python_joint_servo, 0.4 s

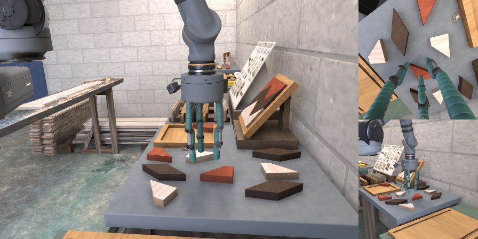R joints 23 -29 48 109 -7 27 8, 564 -23 66, 0 0 -100, 14 99 0, 53. Torso joints 859. Base. Camera 361 -622 338, 22 93 -28, 97 -25 -4
arm.servo_j([0.394, -0.500, 0.843, 1.896, -0.122, 0.468, 0.131])
arm.gripper.move(0.053)
torso.move(0.859)
base.move(0.000, 0.000, 0.000)

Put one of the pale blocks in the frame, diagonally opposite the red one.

arm.servo_j([0.390, -0.499, 0.845, 1.893, -0.128, 0.471, 0.138])
base.move(-0.023, -0.058, 0.000)
